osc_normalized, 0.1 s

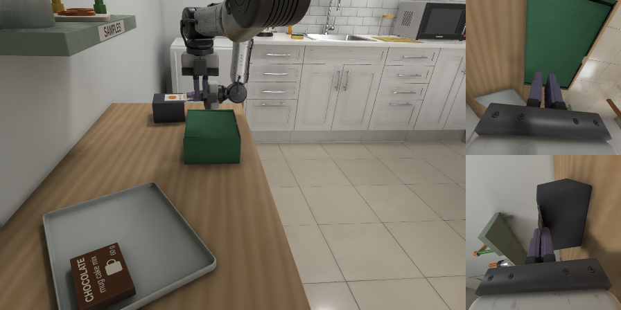R 280 -193 77, 92 39 -5, -5 -2 -100, 1. L 156 55 172, 0 0 -100, -96 -29 0, 9. Base. Camera -95 818 402, 18 -87 -47, -98 -22 3

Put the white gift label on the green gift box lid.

[0.000, 0.000, 0.000, 0.000, 0.000, 0.000, 0.89, 0.000, 0.000, 0.000, 0.000, 0.000, 0.000, 0.80, 0.000, 0.000, 0.000]
